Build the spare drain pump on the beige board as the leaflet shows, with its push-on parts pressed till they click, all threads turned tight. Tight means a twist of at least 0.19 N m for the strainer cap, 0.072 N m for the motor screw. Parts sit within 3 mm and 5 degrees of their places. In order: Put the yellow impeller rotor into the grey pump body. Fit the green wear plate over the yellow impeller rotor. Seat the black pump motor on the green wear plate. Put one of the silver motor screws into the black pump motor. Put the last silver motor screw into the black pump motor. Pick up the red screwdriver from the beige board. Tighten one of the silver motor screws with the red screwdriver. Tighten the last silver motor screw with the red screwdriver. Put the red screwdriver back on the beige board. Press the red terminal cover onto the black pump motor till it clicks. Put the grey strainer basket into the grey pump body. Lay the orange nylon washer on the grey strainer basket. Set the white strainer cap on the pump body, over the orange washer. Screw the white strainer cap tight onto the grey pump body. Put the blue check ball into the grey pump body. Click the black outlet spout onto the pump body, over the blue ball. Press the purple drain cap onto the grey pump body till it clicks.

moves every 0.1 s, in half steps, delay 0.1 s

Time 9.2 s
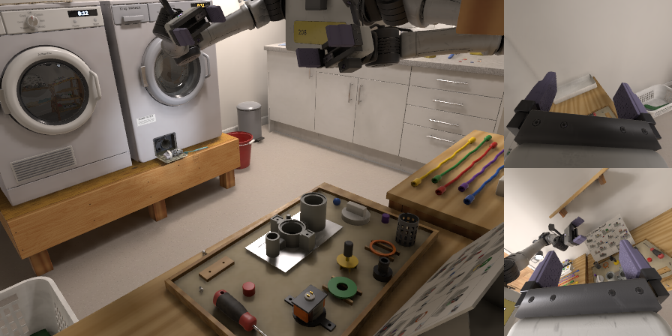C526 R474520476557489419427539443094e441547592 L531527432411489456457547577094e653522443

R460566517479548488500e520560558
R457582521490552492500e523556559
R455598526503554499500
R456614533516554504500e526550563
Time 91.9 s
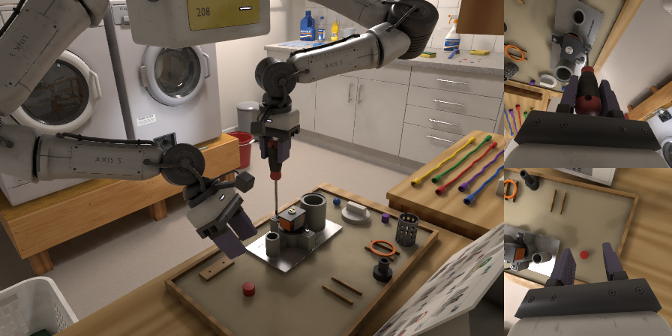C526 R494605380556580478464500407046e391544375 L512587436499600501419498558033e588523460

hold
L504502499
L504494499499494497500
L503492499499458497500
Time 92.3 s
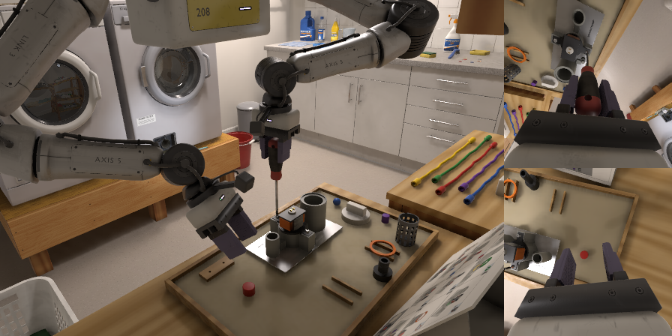C526 R494605380556580478464500407046e391544375 L512587436500600500418500557033e588523460

L503494499500418500500
L500498500500398500500
L500500500500392500500
L501500498500392500500e491556537
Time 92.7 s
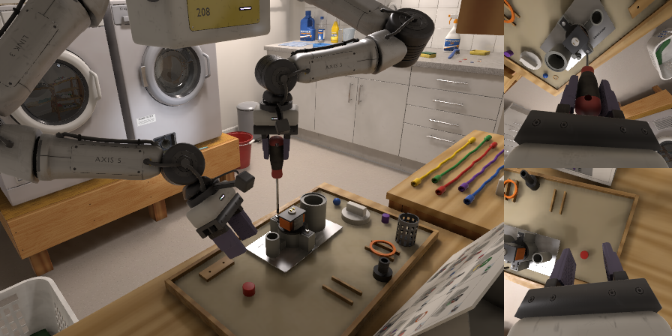C526 R494605380556580478464500407046e391544375 L513586435500600500400500493033e588531466

L503500499500392500500
L503500499500392500500
L500500500500400500500
L500502500501436498500
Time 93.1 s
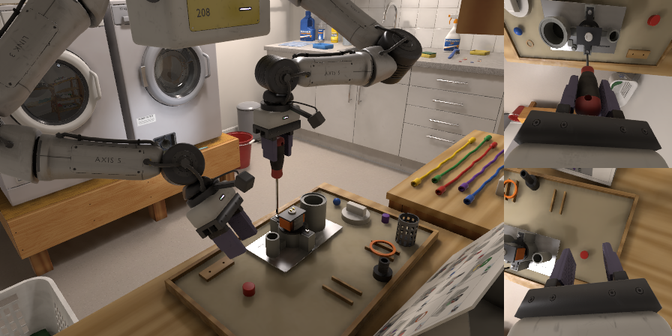C526 R494605380556580478464500407046e391544375 L513586435499600500433500426033e585542474

hold
L501500498500496500500
hold
hold
L501504498
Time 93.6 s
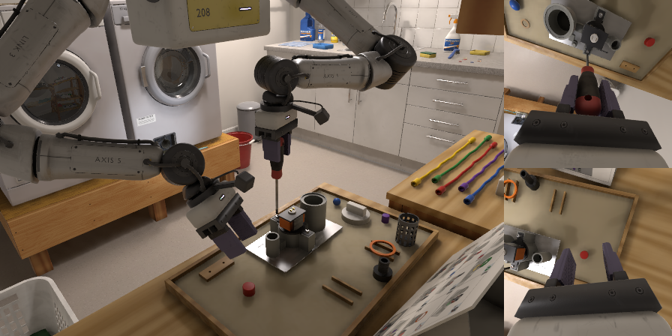C526 R494605380556580478464500407046e391544375 L513586435500600500442500419033e585543474

L501508498
L501510498
L500510500
L500508500
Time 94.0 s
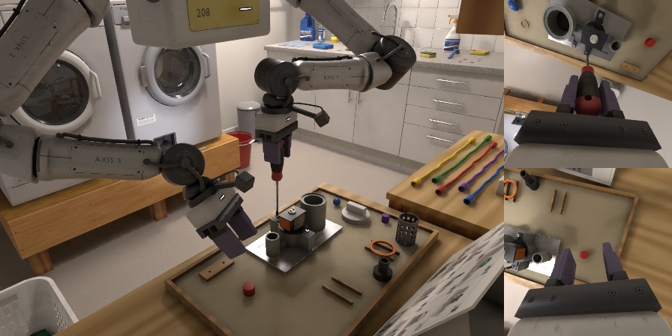C526 R494605380556580478464500407046e391544375 L513587435500600500441500419033e584544475

hold
hold
L497508501500544500500
L496508501500588500500
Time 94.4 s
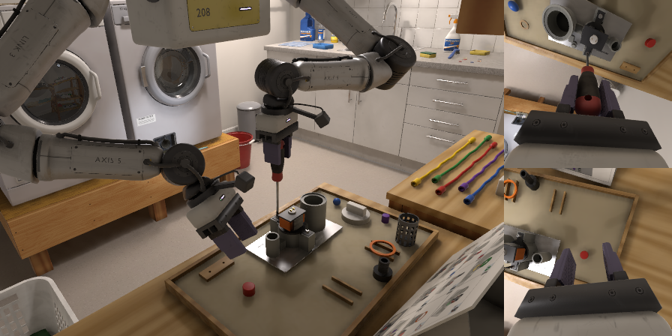C526 R494605380556580478464500407046e391544375 L513588435500600500433500426033e585542473

L496508499500608500500
L496508501499608502500
L497508501499608502500e509456469
L497508503497610501500e504456470
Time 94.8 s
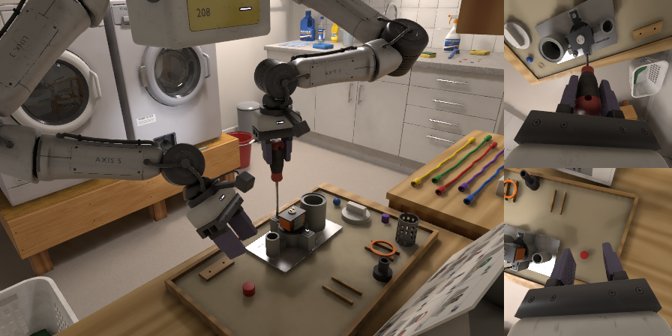C526 R494605380556580478464500407046e391544375 L513588434500600501400500494032e587532465

L497508503498610499500e501454467
L497506503498602499500
L497500501500566500500
L499494502500520500500
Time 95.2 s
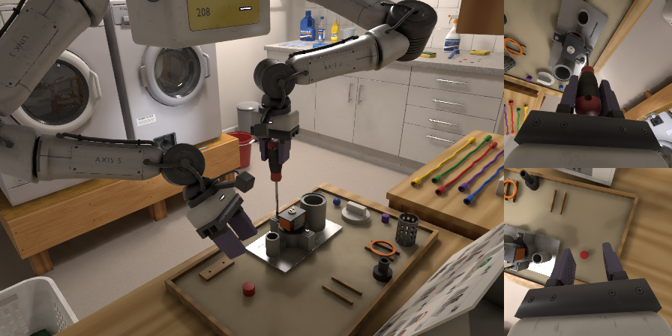C526 R494605380556580478464500407046e391544375 L512588435500600501418500557032e588523459

L500494500498462499500
L503496499498418499500
L503500499500396500500
L504500499500392500500
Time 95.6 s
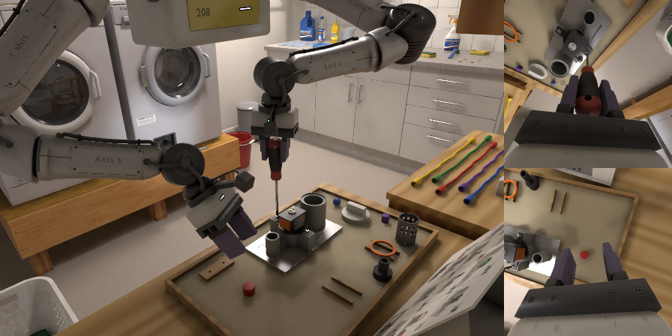C526 R494605380556580478464500407046e391544375 L512587435500600500401500513033e588528463

L503500499500392500500
L504500499500392500500
L504500501500392500500e486554540
L504502501500400500500
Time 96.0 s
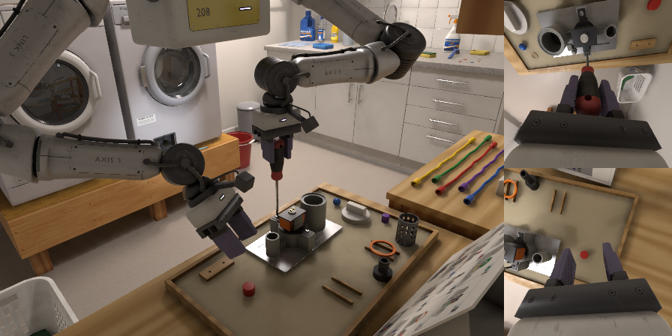C526 R494605380556580478464500407046e391544375 L513587435500600500421500439033e586539471

L501508503500436500500
L500512500500482500500
L498508499500540500500
L496508499500584500500
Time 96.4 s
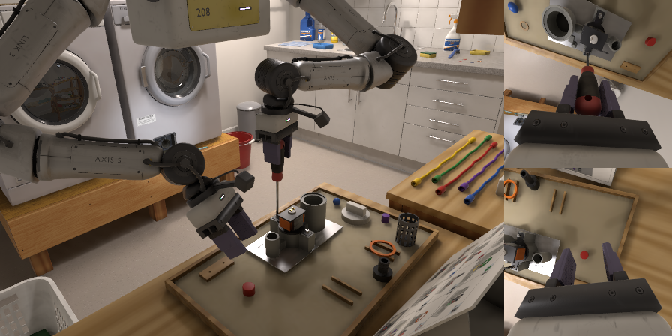C526 R494605380556580478464500407046e391544375 L513588435500600500432500426032e585542473

L496508499500606500500
L496508501500610500500
L496508501498610499500
L497508503498610499500e504454465
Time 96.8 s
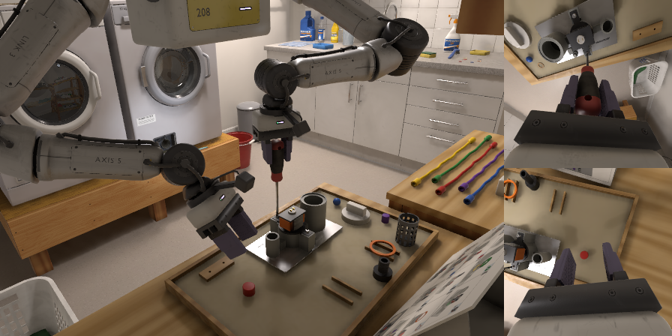C526 R494605380556580478464500407046e391544375 L512588435500600501400500493032e587531465

L497508503499610502500e503456469
L497506503500604500500
L497500501500568500500
L499496502500522500500
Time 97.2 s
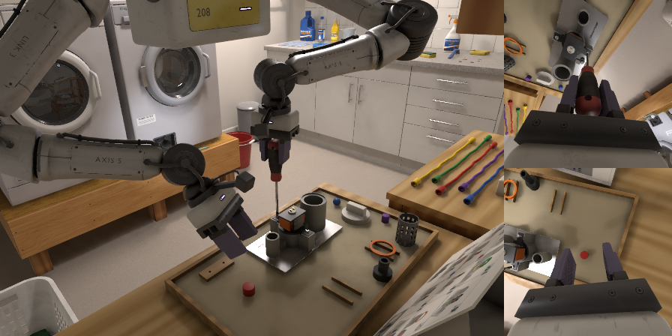C526 R494605380556580478464500407046e391544375 L512588435500600501416500554032e588524460

L502494501498464499500
L503496499498418499500
L503498499500396500500
L503500499500392500500
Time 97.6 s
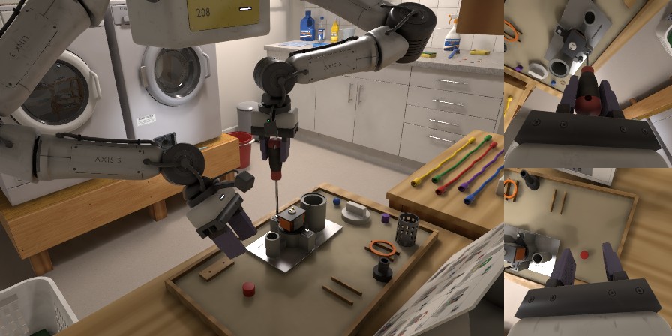C526 R494605380556580478464500407046e391544375 L512587435500600500401500513032e588528463

L504500499500392500500
L504500499500392500500e492556542
L504500499500392500500
L501502503500400500500
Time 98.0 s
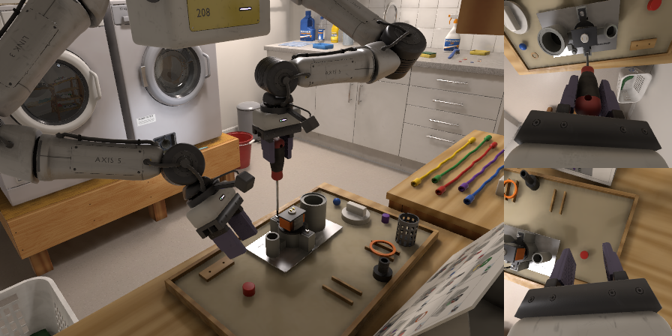C526 R494605380556580478464500407046e391544375 L513587435500600500421500439032e586539471

L502508501500436500500
L500512500500484500500
L498510499500540500500
L496508499500584500500
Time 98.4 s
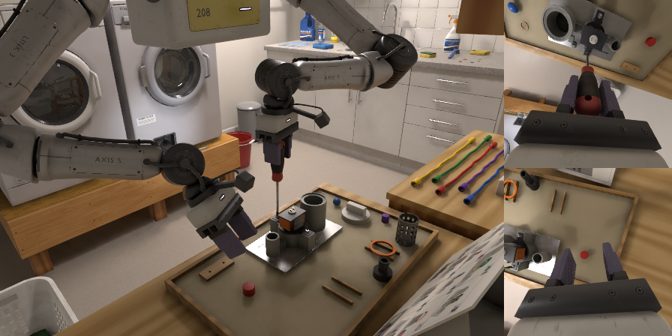C526 R494605380556580478464500407046e391544375 L513588435500600500437500422033e585543474

L496508501500606500500
L496508501500610500500
L497508503498610499500
L497508503498610499500
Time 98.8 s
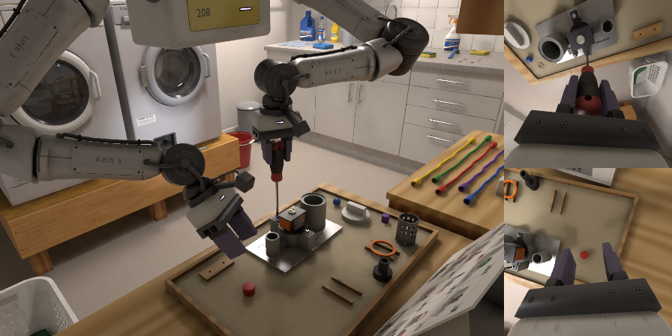C526 R494605380556580478464500407046e391544375 L512588435500600500400500494032e587531465

L497508503500610500500
L497508501500604500500e498458470
L499502502500568500500e500472483
L499496502498520499500
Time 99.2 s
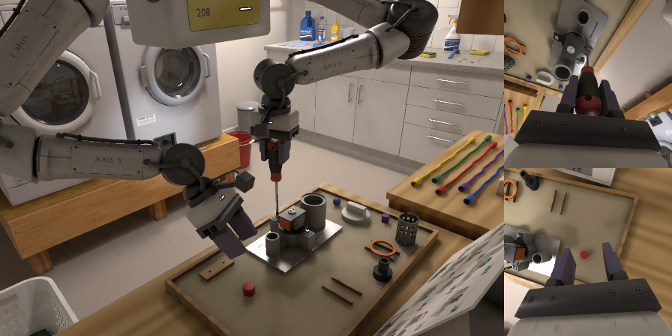C526 R494605380556580478464500407046e391544375 L512588435500600501417500556032e588522459

L502494501498464499500
L503496499500418500500
L503498499500398500500
L503500499500392500500
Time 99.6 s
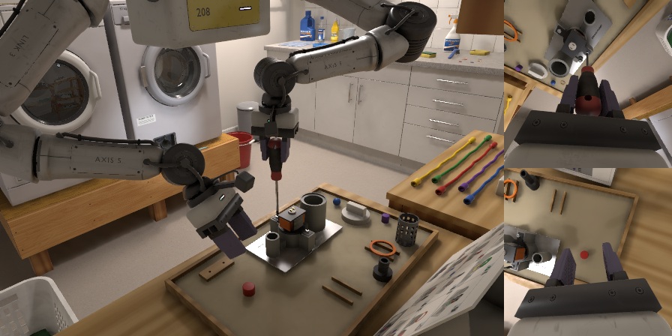C526 R494605380556580478464500407046e391544375 L512587435500600500403500522032e588525461

L503500499500392500500
L504500499500392500500
L504500499500392500500
L504502501500400500500
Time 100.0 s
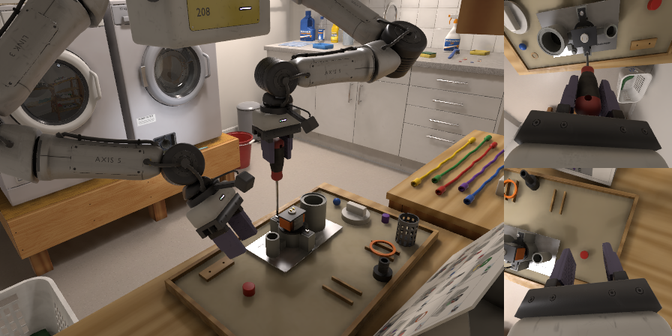C526 R494605380556580478464500407046e391544375 L513587435500600500421500439032e586538471

L501508503500436500500
L499512502500484500500
L498510499500540500500e501490490
L498508499500584500500e508470473
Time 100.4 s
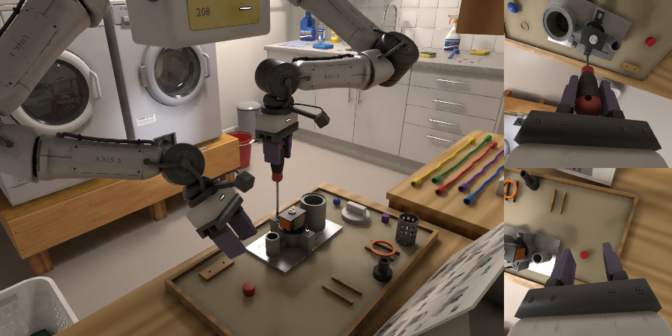C526 R494605380556580478464500407046e391544375 L513588435500600500437500422032e585542474

L496508501500604500500
L496508501500610500500
L496508501500612500500
L497508503500612500500
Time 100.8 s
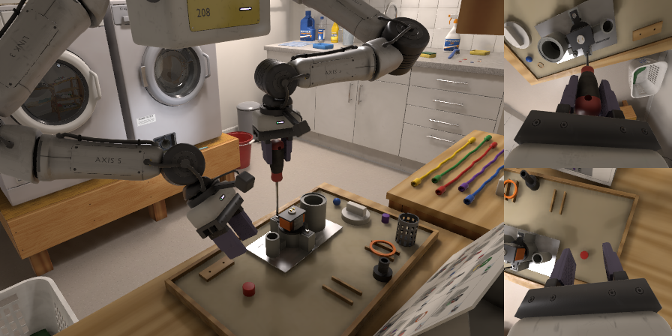C526 R494605380556580478464500407046e391544375 L512588435500600501400500494032e588530465

L497508503498610499500
L499508504498602499500
L499508502500566500500
L500508500500528500500
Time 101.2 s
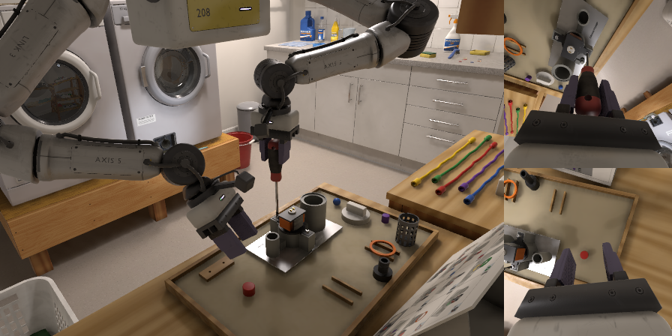C526 R494605380556580478464500407046e391544375 L512588435500600501417500556032e588521458

hold
hold
L502500501
L502494501498494499500
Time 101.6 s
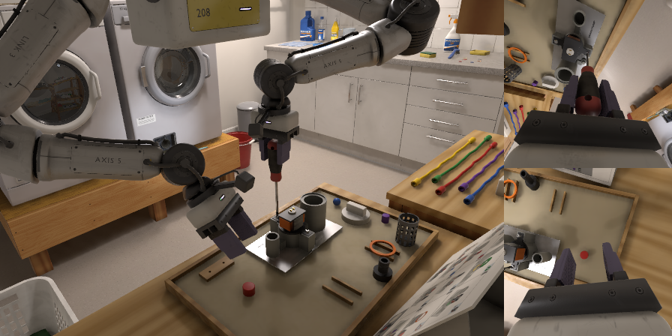C526 R494605380556580478464500407046e391544375 L512588435500600501419500558032e587520457

L502492501500458500500
L501494498500418500500e504542531
L503500499500396500500
L503502499500392500500
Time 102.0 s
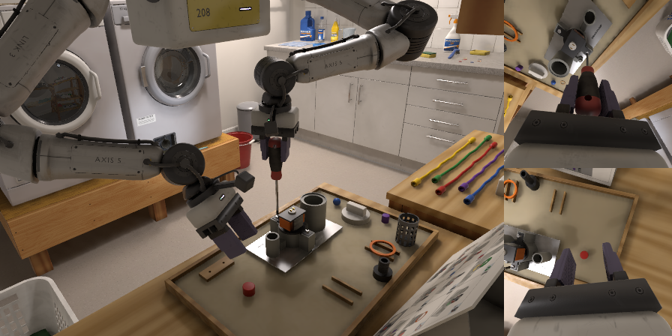C526 R494605380556580478464500407046e391544375 L512587435500600500401500513032e588527463

L504500499500392500500
L504500499500392500500
L502500501500392500500
L502502501501400498500
